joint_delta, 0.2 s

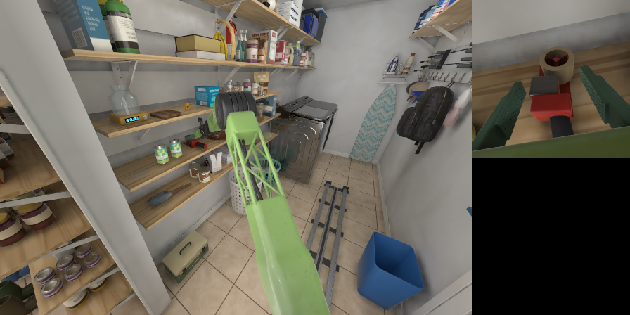R joints -9 46 74 88 28 71, 1163 288 368, 68 58 -44, 68 -73 9, 80. Torso joints 605. Base. Camera 30 178 781, 86 -16 -48, -18 -98 0

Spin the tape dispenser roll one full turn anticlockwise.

R505511482515534446460 B500500500
